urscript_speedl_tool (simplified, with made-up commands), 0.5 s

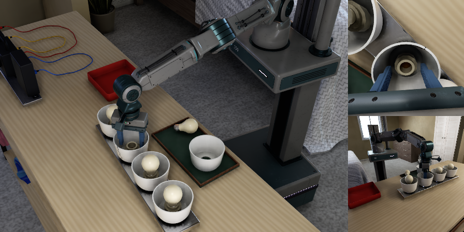R -142 1006 1034, -1 100 0, -98 -1 17, 60. Camera 1087, 0 65 76, 100 0 0

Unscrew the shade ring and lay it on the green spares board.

speedl(in_tool([-0.001, 0.000, 0.045, 0.01, 0.00, 1.15]), a=5)
rq_move(117)
